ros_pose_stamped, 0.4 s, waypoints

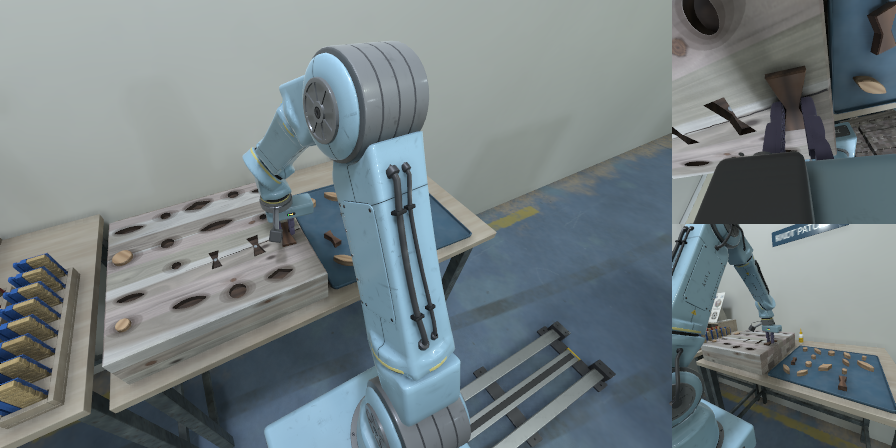R 508 41 115, 1 0 -100, -14 -99 0, 18. Base. Camera 12 148 630, 63 -32 -71, -45 -89 0
pose: {position: {x: 0.5084, y: 0.0412, z: 0.1146}, orientation: {x: -0.998, y: 0.068, z: -0.004, w: 0.000}}
gripper: {position: 0.0176}
base: {forward: 0.0000, left: 0.0000, turn_left: 0.000}

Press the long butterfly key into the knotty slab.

pose: {position: {x: 0.5084, y: 0.0411, z: 0.1128}, orientation: {x: -0.998, y: 0.069, z: -0.007, w: 0.004}}
gripper: {position: 0.0308}
